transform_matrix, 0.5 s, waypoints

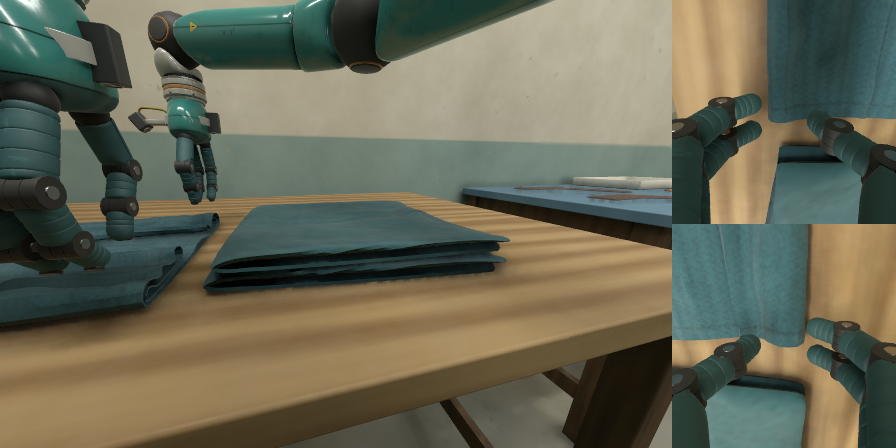R 632 -80 64, -7 1 -100, 94 -33 -7, 35, tips 0 -27 145, 12 25 147, -12 26 146. L 402 4 64, 7 -1 -100, 94 -34 7, 34, tips 0 26 145, 12 -25 147, -12 -25 147. Base. Head -34 15. Camera 165 -53 116, 80 -54 -26, -56 -83 0
right matrix: 0.335 0.940 -0.070 0.632 0.942 -0.335 0.013 -0.080 -0.011 -0.070 -0.997 0.064; gripper: 0.035; thumb: 0.000 -0.027 0.145; index: 0.012 0.025 0.147; middle: -0.012 0.026 0.146
left matrix: 0.339 0.938 0.069 0.402 0.941 -0.339 -0.014 0.004 0.010 0.070 -0.997 0.064; gripper: 0.034; thumb: 0.000 0.026 0.145; index: 0.012 -0.025 0.147; middle: -0.012 -0.025 0.147
base: 0.000 0.000 0.000
head: -0.597 0.261

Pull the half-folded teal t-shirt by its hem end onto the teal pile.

right matrix: 0.335 0.941 -0.051 0.632 0.942 -0.335 0.011 -0.082 -0.006 -0.051 -0.999 0.021; thumb: 0.000 -0.027 0.146
left matrix: 0.339 0.939 0.051 0.404 0.941 -0.339 -0.011 0.002 0.007 0.051 -0.999 0.021; thumb: 0.000 0.026 0.146; middle: -0.012 -0.025 0.146
head: -0.595 0.261
